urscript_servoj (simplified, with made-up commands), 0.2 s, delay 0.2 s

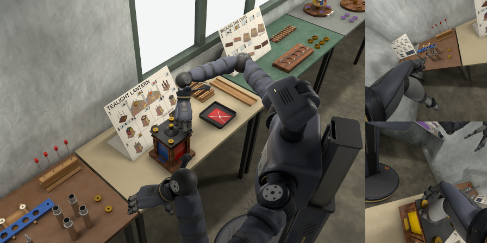R joints 96 54 -92 102 126 -73 -62, 462 -171 187, 0 0 -100, -26 97 0, 26, tips 14 26 124, 24 67 125, 6 67 125, -10 40 66, -21 39 59. L joints 67 64 -18 119 76 -113 38, 443 343 348, 0 0 -100, -100 0 0, 96, tips 15 12 123, 21 -106 124, 4 -106 125, -13 -107 122, -28 -104 102. Torso joints 606. Base. Camera 205 870 1287, 18 -69 -70, -97 -26 0
right: servoj([1.6774, 0.9502, -1.6044, 1.7724, 2.2036, -1.2779, -1.0867])
right: rq_move(185)
right: set_thumb([0.014, 0.026, 0.124])
right: set_index([0.024, 0.067, 0.125])
right: set_middle([0.006, 0.067, 0.125])
right: set_ring([-0.010, 0.040, 0.066])
right: set_little([-0.021, 0.039, 0.059])
left: servoj([1.1732, 1.1108, -0.3186, 2.0844, 1.3309, -1.9759, 0.6580])
left: rq_move(0)
left: set_thumb([0.015, 0.012, 0.123])
left: set_index([0.021, -0.106, 0.124])
left: set_middle([0.004, -0.106, 0.125])
left: set_ring([-0.013, -0.107, 0.122])
left: set_little([-0.028, -0.104, 0.102])
set_torso([0.606])
set_base([0.000, 0.000, 0.0000])

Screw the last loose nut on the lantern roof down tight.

right: servoj([1.6650, 0.9085, -1.5901, 1.7225, 2.2288, -1.3563, -1.1934])
right: set_thumb([0.014, 0.025, 0.124])
right: set_ring([-0.010, 0.040, 0.065])
left: servoj([1.1722, 1.1109, -0.3185, 2.0831, 1.3308, -1.9749, 0.6568])
set_base([0.000, 0.000, 0.0003])
